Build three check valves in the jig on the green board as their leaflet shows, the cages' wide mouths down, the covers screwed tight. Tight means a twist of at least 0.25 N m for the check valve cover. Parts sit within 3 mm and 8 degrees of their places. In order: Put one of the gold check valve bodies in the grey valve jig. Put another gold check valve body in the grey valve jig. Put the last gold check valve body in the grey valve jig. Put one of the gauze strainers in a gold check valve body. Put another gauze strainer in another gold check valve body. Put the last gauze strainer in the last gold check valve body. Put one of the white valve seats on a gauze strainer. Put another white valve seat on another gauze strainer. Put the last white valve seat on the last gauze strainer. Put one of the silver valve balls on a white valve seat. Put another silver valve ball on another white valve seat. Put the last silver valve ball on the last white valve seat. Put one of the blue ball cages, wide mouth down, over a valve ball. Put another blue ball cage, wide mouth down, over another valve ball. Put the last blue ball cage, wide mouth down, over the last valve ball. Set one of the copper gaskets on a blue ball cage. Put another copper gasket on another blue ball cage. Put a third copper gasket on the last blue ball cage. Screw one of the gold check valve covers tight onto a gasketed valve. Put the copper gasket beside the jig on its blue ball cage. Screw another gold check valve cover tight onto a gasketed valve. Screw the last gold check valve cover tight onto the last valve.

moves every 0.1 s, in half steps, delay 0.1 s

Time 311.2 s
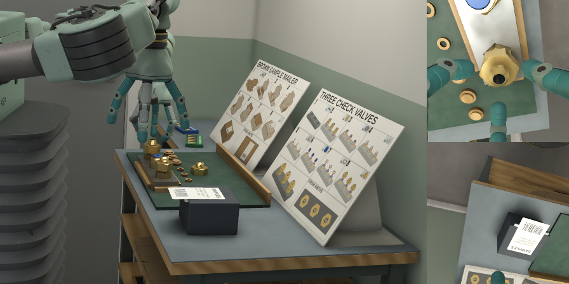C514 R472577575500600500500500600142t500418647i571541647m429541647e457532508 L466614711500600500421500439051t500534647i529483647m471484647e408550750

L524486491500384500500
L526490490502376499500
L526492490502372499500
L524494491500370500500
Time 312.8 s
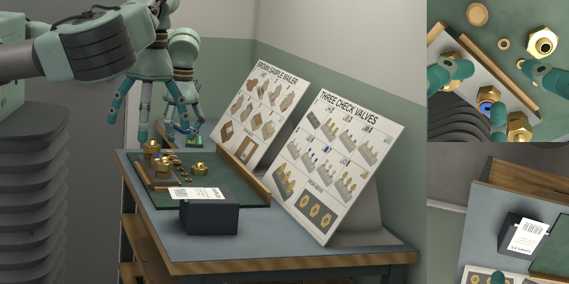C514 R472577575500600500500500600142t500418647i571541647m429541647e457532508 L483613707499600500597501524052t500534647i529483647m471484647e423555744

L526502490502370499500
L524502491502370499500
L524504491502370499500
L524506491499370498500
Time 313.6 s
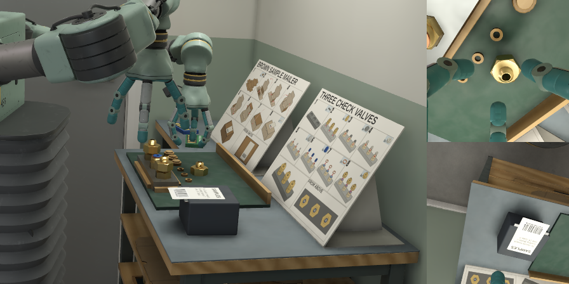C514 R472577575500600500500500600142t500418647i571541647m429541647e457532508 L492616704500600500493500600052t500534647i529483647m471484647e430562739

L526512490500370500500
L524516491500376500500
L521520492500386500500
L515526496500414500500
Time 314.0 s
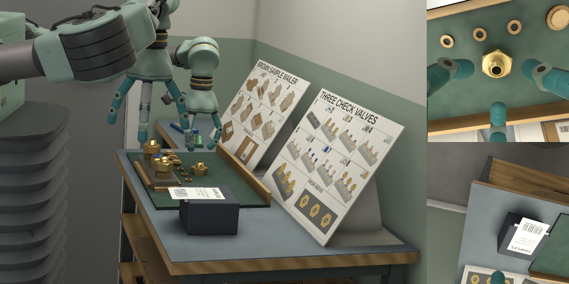C514 R472577575500600500500500600142t500418647i571541647m429541647e457532508 L496618703500600500432500574052t500534647i529483647m471484647e434566736

L509530495500442500500e513522486
L503524497
L501514498500486500500
hold
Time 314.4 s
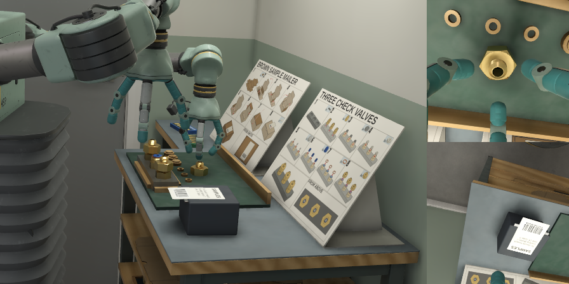C514 R472577575500600500500500600142t500418647i571541647m429541647e457532508 L498623703500600500416500554052t500534647i529483647m471484647e435569735

L498498499
hold
hold
L498514499
L499534498502498499500
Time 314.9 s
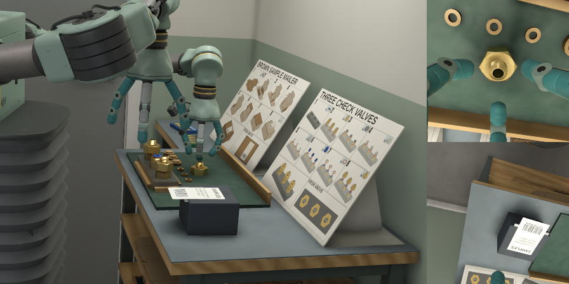C514 R472577575500600500500500600142t500418647i571541647m429541647e457532508 L498623703500600500415500553052t500534647i529483647m471484647e435569735

L500550500
L500554500
L498544501
L498532499
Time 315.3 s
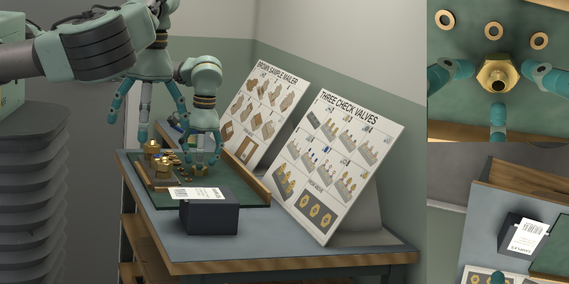C514 R472577575500600500500500600142t500418647i571541647m429541647e457532508 L498631703500600500415499553052t500534647i529483647m471484647e435574734

hold
hold
hold
L498498499
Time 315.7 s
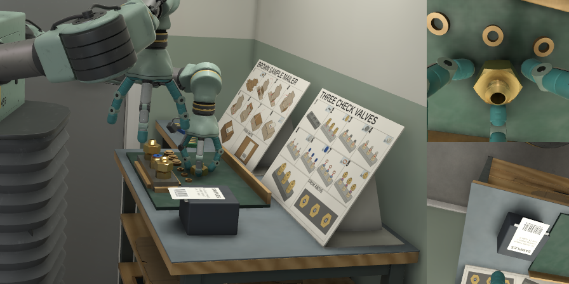C514 R472577575500600500500500600142t500418647i571541647m429541647e457532508 L498634703500600500415500553052t500534647i529483647m471484647e434575733

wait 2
Lt500495500i496503500m505502500
hold
Lt500495500i496503500m505502500
Lt500495500i496502500m505503500
Lt500495500i496502500m504503500
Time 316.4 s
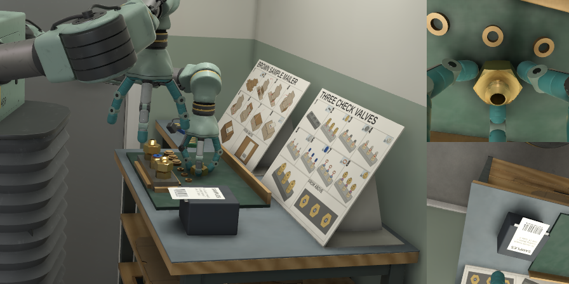C514 R472577575500600500500500600142t500418647i571541647m429541647e457532508 L498634703500600500415500553041t500529647i525486646m475486647e434575734

Lt500495500i496502500m501501500
Lt500496499i496502499m505503498
Lt500490496i488507495m513508494
Lt500487494i484509492m518510492
Lm517510492
L498492499m516509493
L498484499
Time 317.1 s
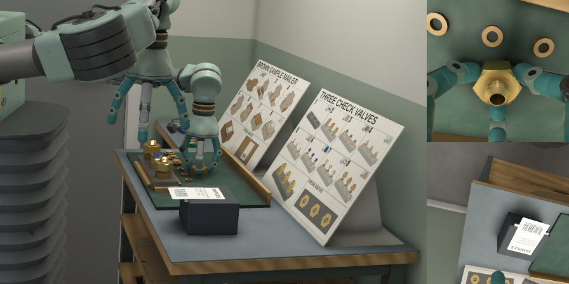C514 R472577575500600500500500600142t500418647i571541647m429541647e457532508 L498634703500600500415500553035t500525646i522487646m478487646e434575734

L495470497
L492456494
L476438488500504500500
L453422480500508500500t500487495i484509493m517510492
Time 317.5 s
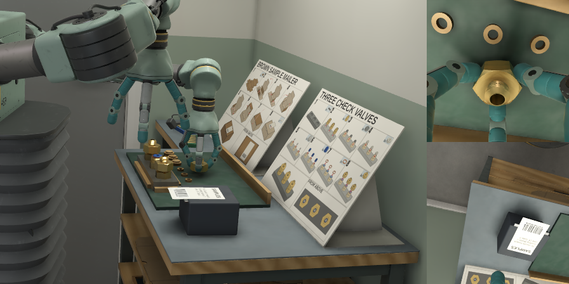C514 R472577575500600500500500600142t500418647i571541647m429541647e457532508 L497629703500600500415500553035t500525646i523487646m478487647e434573734

L427414469500512500500t500486494i482511491m519511490
L403418459500514500500t500484493i480512490m521512489
L391432454500516500500t500483492i479512489m522513488
L387450453500518500500t500483493
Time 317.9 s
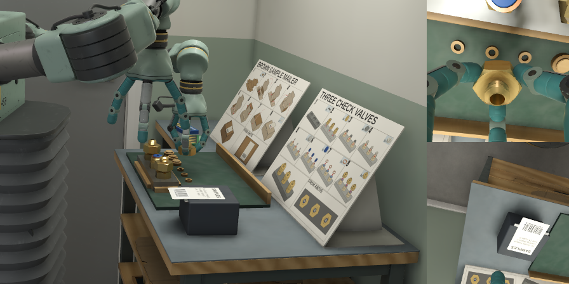C514 R472577575500600500500500600142t500418647i571541647m429541647e457532508 L485617697501600501419500559035t500525646i523487646m478487646e429567739

L401472459500516500500m521513489
L424494467
L450510479499508502500
L474518489
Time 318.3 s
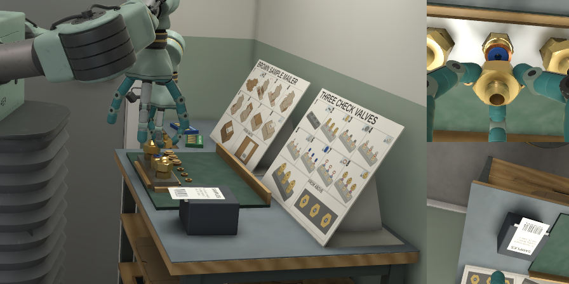C514 R472577575500600500500500600142t500418647i571541647m429541647e457532508 L472615692501600501423500564035t500525646i522487646m478487646e424566742

L488516495
hold
hold
hold
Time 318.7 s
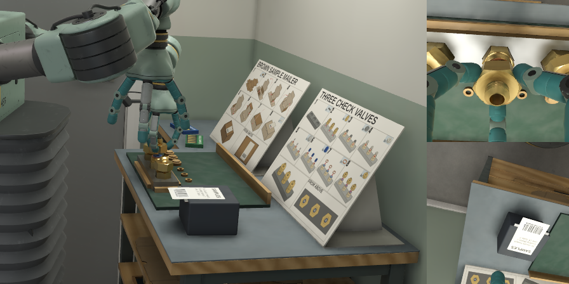C514 R472577575500600500500500600142t500418647i571541647m429541647e457532508 L470617692500600500424500565035t500525646i522487646m478487646e423567743

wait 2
L498500499
L496504499
L496508499
L496508499
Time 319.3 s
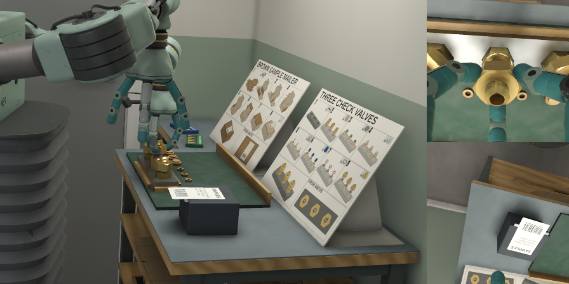C514 R472577575500600500500500600142t500418647i571541647m429541647e457532508 L470618692500600500424500565035t500525646i522487646m478487646e422568743

L498508499
L498508499
L499508498
L498508499
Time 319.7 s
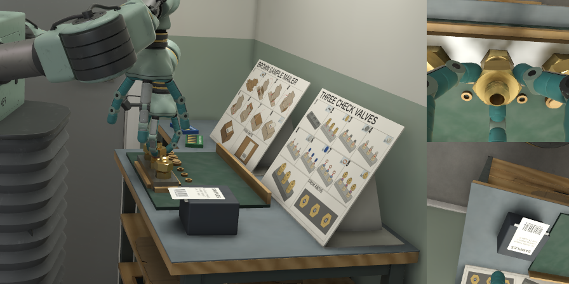C514 R472577575500600500500500600142t500418647i571541647m429541647e457532508 L470620692500600500424500565035t500525646i522487646m478487646e422569743

L498508499
L498508499
hold
hold
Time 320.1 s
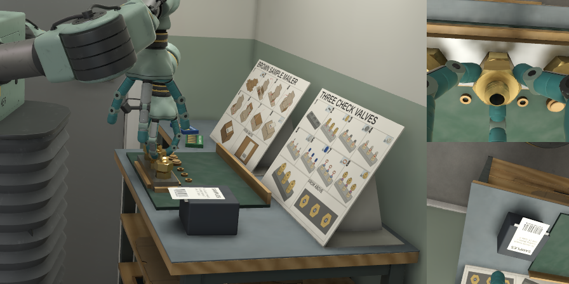C514 R472577575500600500500500600142t500418647i571541647m429541647e457532508 L470622692500600500424500565035t500525646i522487646m478487646e422570743

hold
L498498499500546500500t500484493m521512489
L498498499500592500500t500485494i481511491m520511491
L498498499500634500500t500486494i482511491m519510491
L498498499502650499500i483511492
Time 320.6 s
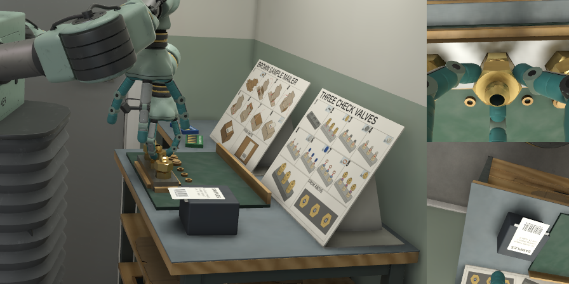C514 R472577575500600500500500600142t500418647i571541647m429541647e457532508 L470622692500600500444500583035t500525646i522486646m478487646e422568743

L498498499502656499500t500487495m518510492
L498498499500656500500i484511492m518509492
L498498499500656500500i484510492
L498498499500656500500
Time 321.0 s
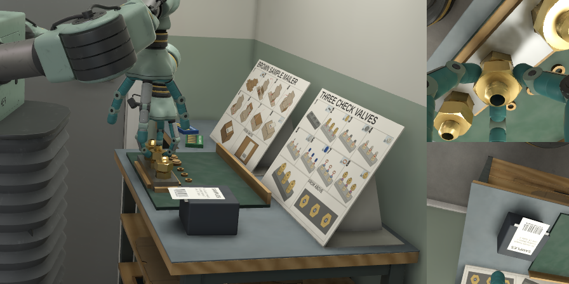C514 R472577575500600500500500600142t500418647i571541647m429541647e457532508 L470622692500600500522500598035t500525646i522487646m478487646e422564743

L498498499500658500500
L498498499500658500500
L499498498502658499500t500487495i485510493e510472497
L498498499502656499500
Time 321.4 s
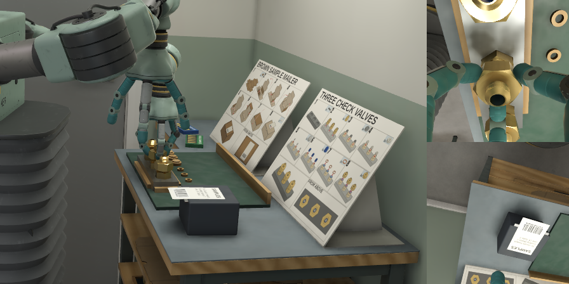C514 R472577575500600500500500600142t500418647i571541647m429541647e457532508 L470622692500600500587500548035t500525646i522487646m478487646e422561744

L498498499502656499500m517509493
L498498499500656500500
L498498499500658500500
L498498499500658500500
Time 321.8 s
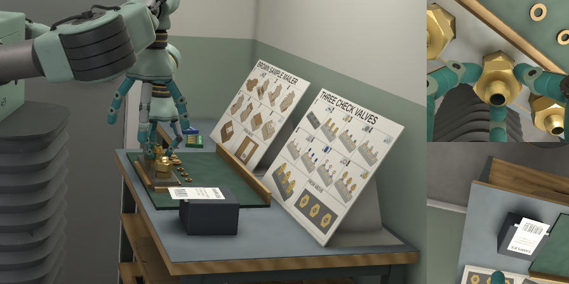C514 R472577575500600500500500600142t500418647i571541647m429541647e457532508 L470622692500600500595500468035t500525646i522487646m478487646e423557744

L498498499500658500500
L498498499502658499500
L498498499502658499500
L498498499500658500500
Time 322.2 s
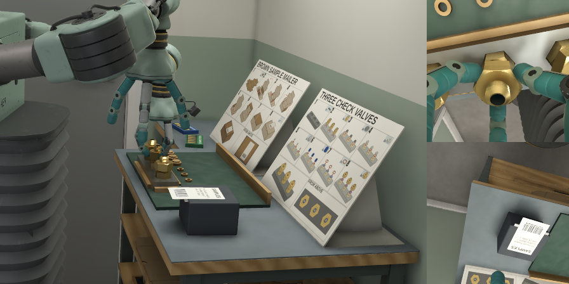C514 R472577575500600500500500600142t500418647i571541647m429541647e457532508 L470622692500600500539500408035t500525646i522487646m478487646e423555744

L498498499500656500500
L498498499500656500500
L498498499500656500500e509476493
L498498499500658500500
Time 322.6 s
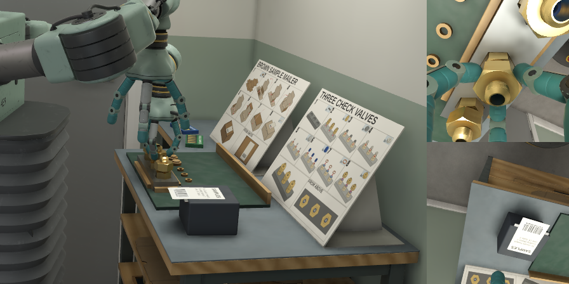C514 R472577575500600500500500600142t500418647i571541647m429541647e457532508 L470622692500600500457500410035t500525646i522487646m478487646e423552743

L498498499502658499500
L498498499500650500500
L498498499500610500500
L498498499500564500500
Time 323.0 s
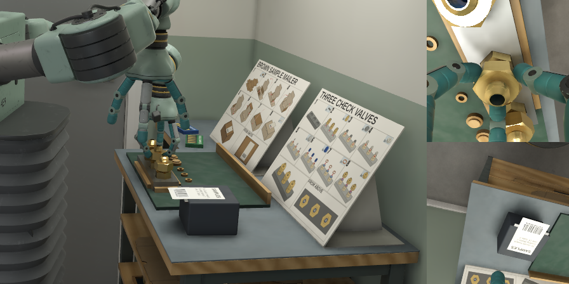C514 R472577575500600500500500600142t500418647i571541647m429541647e457532508 L470622692500600500405500470035t500525646i522487646m478487647e424549743

hold
hold
hold
hold
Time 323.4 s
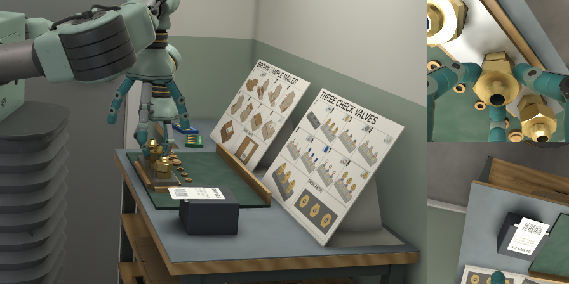C514 R472577575500600500500500600142t500418647i571541647m429541647e457532508 L470622692500600500401500488036t500526647i523487646m477487647e424548743

L498500499t500491497i488507495m513507495
Lt500497499i496503499m505502499
Lt500501500i501500500m499500500
L498500499500494500500t500502500i502499500m498499500
L498500499500452500500t500503500i503499500m497499500
L499498498500404500500t500504500i503498500m497498500
L500496500500364500500t500505500i504498500m496498500
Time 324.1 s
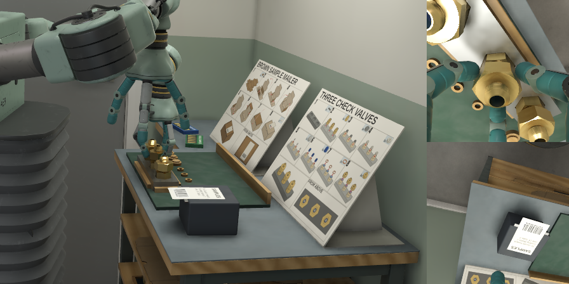C514 R472577575500600500500500600142t500418647i571541647m429541647e457532508 L470622692500600500404500470043t500529647i526485646m474485647e424549743

L500496500500346500500
L498496501500340500500
L498498499500338500500
L498498499500338500500
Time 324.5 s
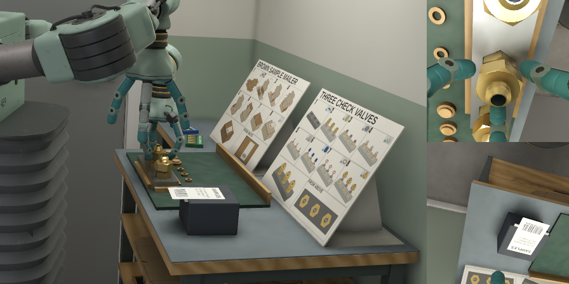C514 R472577575500600500500500600142t500418647i571541647m429541647e457532508 L470622692500600500458500409050t500533647i529484646m471483647e424553743

L498498499499338498500
L498496499499338498500e500512500
L498496499500336500500
L498496499500336500500
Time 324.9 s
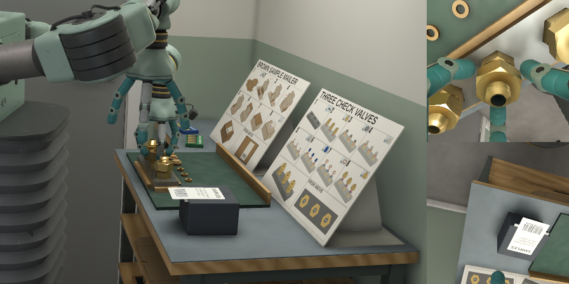C514 R472576575500600500500500600142t500418647i571541647m429541647e457532508 L470622692500600500542500409050t500533647i529484646m471483647e423555744

L498498499500336500500
L497498497500338500500
L498498499500338500500
L499496498500338500500
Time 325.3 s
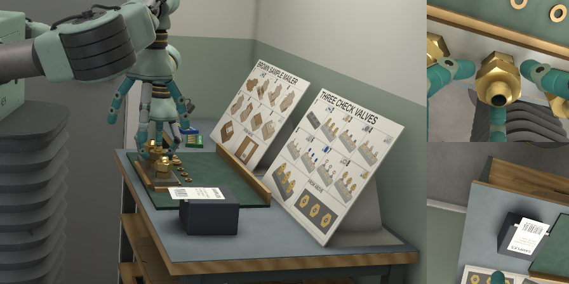C514 R472577575500600500500500600142t500418647i571541647m429541647e457532508 L470622692500600500597500474050t500533647i529484646m471483647e423558744

L498498499500338500500
L498498499500336500500
L497498497500336500500
L497496497500336500500
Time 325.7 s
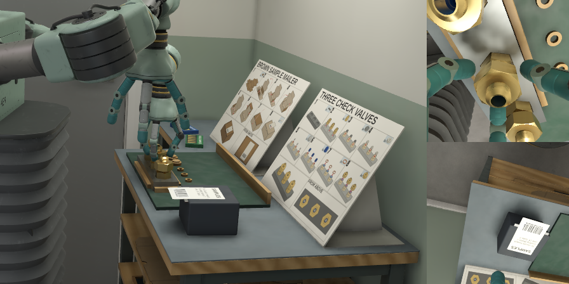C514 R472577575500600500500500600142t500418647i571541647m429541647e457532508 L470622692500600500582500557050t500533647i529484646m471483647e422562744

L499496496500338500500
L499496498500338500500
L498498499500338500500e505518495
L498498501500336500500
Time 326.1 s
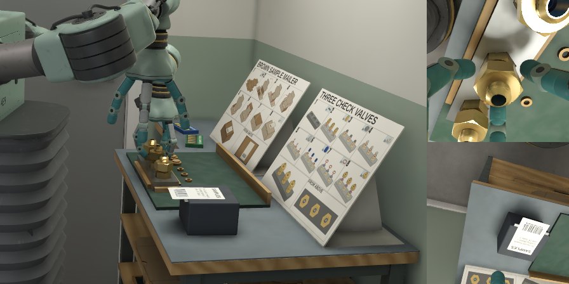C514 R472577575500600500500500600142t500418647i571541647m429541647e457532508 L470622692500600500509500600050t500533647i529484646m471483647e422566743

L498498499500344500500
L498496499500386500500
L498498499500434500500
hold
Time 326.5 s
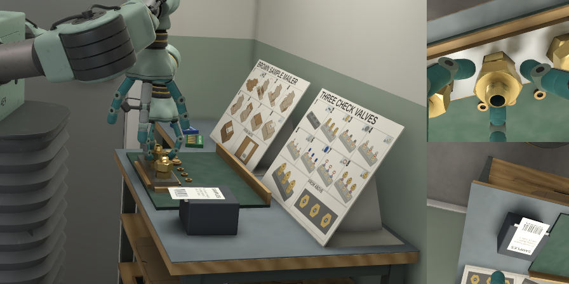C514 R472577575500600500500500600142t500418647i571541647m429541647e457532508 L470622692500600500444500583050t500533647i529484646m471483647e422568743

hold
hold
hold
Lt500496500i496502500m504503500
Lt500495500m505503500
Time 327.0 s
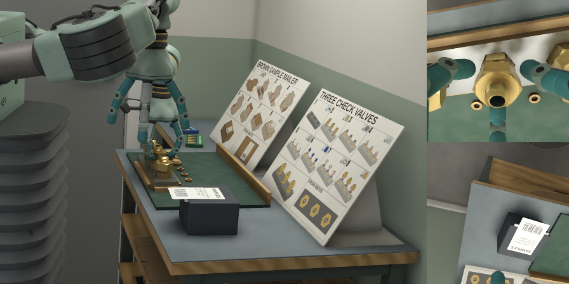C514 R472577575500600500500500600142t500418647i571541647m429541647e457532508 L470622692500600500441500581048t500532647i528484646m472484647e422568743

Lt500495500i496502500m505503500
L498496499500508500500t500495500i496502500m505503500
L498496499500548500500t500495500i496502500m506503499
L498496499500594500500t500499500i496502500m501500499
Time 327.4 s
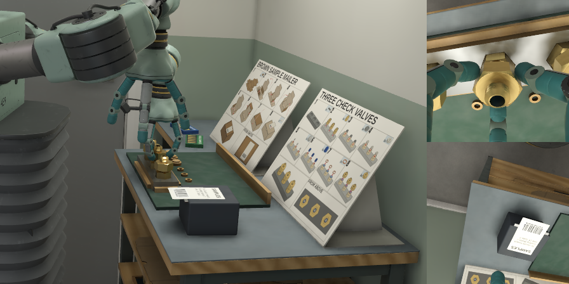C514 R472577575500600500500500600142t500418647i571541647m429541647e457532508 L470622692500600500445500584038t500526647i524486647m476487648e422568743

L499496498500634500500t500497498i496503498m506503497
L499498498500654500500t500491496i490507495m513506494
L499498498500660500500t500488495i487509494m518509493
L498496499500662500500t500487495i486510493m518509492
